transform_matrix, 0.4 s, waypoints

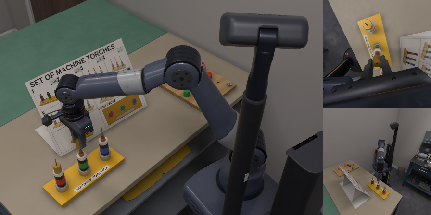R 388 427 172, 0 1 -100, 97 24 1, 24. Base. Camera -514 693 1147, 62 -40 -67, -54 -84 0
matrix: -0.238 0.971 0.005 0.388 0.971 0.238 0.006 0.427 0.004 0.006 -1.000 0.172; gripper: 0.024
base: 0.000 0.000 0.000

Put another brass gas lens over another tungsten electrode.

matrix: -0.238 0.971 0.005 0.390 0.971 0.237 0.005 0.428 0.004 0.006 -1.000 0.169; gripper: 0.000
